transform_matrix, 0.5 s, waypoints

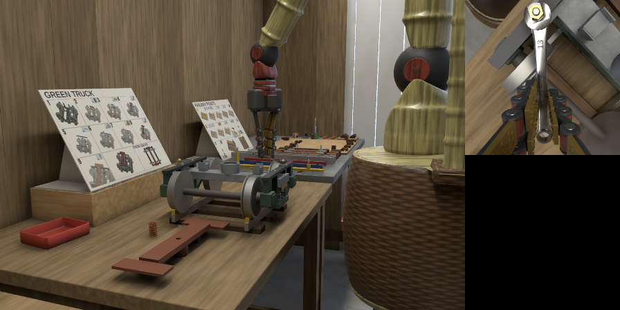R 444 -110 171, -1 1 -100, 69 72 0, 12. Base. Camera 62 1103 364, 37 -92 -16, -93 -37 -1
matrix: -0.722 0.691 -0.008 0.444 0.691 0.722 0.007 -0.110 0.010 -0.001 -1.000 0.171; gripper: 0.012
base: 0.000 0.000 0.000

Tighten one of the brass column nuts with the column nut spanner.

matrix: -0.271 0.963 -0.006 0.401 0.963 0.271 0.009 -0.138 0.010 -0.003 -1.000 0.170; gripper: 0.000
